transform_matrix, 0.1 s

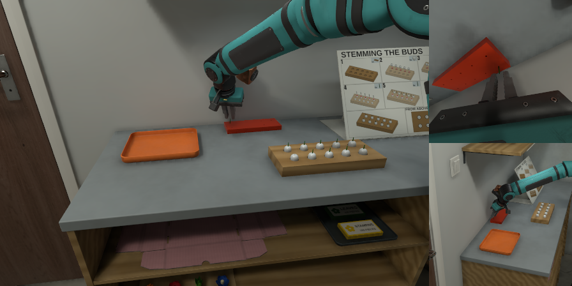R 900 -8 840, 38 -33 -86, 66 76 0, 14. Camera 107 411 1155, 82 -37 -43, -42 -91 -3
matrix: -0.652 0.655 0.381 0.900 0.567 0.755 -0.329 -0.008 -0.503 0.002 -0.864 0.840; gripper: 0.014

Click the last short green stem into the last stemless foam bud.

matrix: -0.652 0.656 0.381 0.899 0.567 0.755 -0.329 -0.008 -0.503 0.001 -0.864 0.832
